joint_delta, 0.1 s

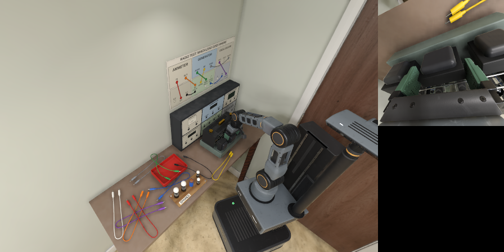R joints 83 -1 117 2 56 -12, 114 -369 117, 4 -12 -99, 95 32 0, 88. Torso joints 365. Base. Camera 688 396 1039, -23 -69 -68, -95 31 1

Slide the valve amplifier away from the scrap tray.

R539501481506502495486 B500500500
